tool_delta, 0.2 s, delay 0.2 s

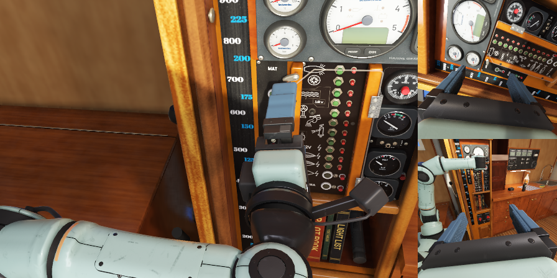R -152 440 -168, 53 10 84, 84 -15 -52, 94. L 67 334 392, 21 0 98, 14 99 -3, 94. Camera 1639, -7 66 75, 99 11 0

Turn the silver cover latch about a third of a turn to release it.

done
